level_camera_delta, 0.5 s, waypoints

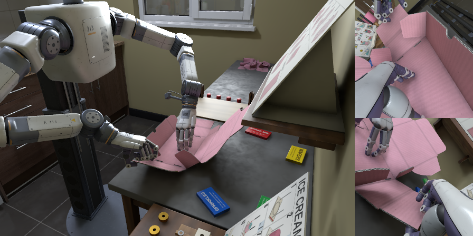R -122 532 673, 31 93 -19, 95 -29 11, 27, tips 16 17 106, 16 76 107, 6 43 74, -10 40 66, -21 39 60. L 15 588 893, 8 100 -4, 32 1 95, 95, tips 13 8 124, 22 -99 126, 4 -104 124, -13 -103 121, -28 -102 104. Base. Camera 602, -1 47 88, 100 2 0

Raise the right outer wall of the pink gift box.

R540443602509458514499t500499500i500500500m500500500r499500500l501500500 L501520505507500500499t502499500i499497499m501500501r500500500l499501501
